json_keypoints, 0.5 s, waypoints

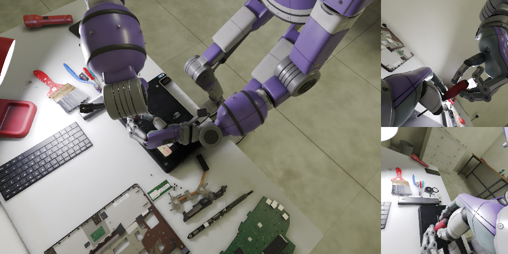R 493 -10 158, 3 2 -100, -63 -78 -4, 18, tips 15 29 125, 24 62 125, 6 62 126, -10 40 66. L 497 -13 107, 21 -98 -2, -98 -21 -5, 10, tips 15 -30 124, 21 -55 126, 4 -54 125, -10 -35 99. Base. Camera 655 340 788, -35 -30 -89, -76 65 8
{"right": {"points": [490.1, -13.3, 278.0, 505.4, 4.3, 158.8, 481.5, -25.1, 157.4], "thumb": [15.1, 29.5, 125.0], "index": [23.9, 62.4, 125.3], "middle": [6.4, 62.3, 125.7], "ring": [-9.8, 40.3, 65.7]}, "left": {"points": [471.7, 104.2, 108.8, 482.5, -16.2, 105.9, 511.5, -9.9, 107.4], "thumb": [15.0, -30.0, 124.2], "index": [21.5, -55.0, 125.7], "middle": [3.9, -54.5, 125.2], "ring": [-9.6, -34.5, 99.2]}, "base": [0.0, 0.0, 0.000]}

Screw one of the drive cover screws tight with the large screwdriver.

{"right": {"points": [490.2, -13.8, 275.0, 500.0, -2.9, 155.5, 487.5, -18.5, 154.7], "thumb": [20.1, 69.0, 105.9], "index": [20.2, 42.6, 117.0], "middle": [5.0, 42.4, 115.3], "ring": [-9.8, 40.4, 60.6]}, "left": {"points": [471.9, 104.9, 108.7, 482.7, -15.5, 106.0, 511.9, -9.2, 107.4], "thumb": [14.9, -29.3, 124.2], "index": [21.3, -54.0, 125.5], "middle": [3.8, -55.0, 125.1], "ring": [-9.6, -34.7, 99.0]}, "base": [0.0, -0.6, 0.000]}
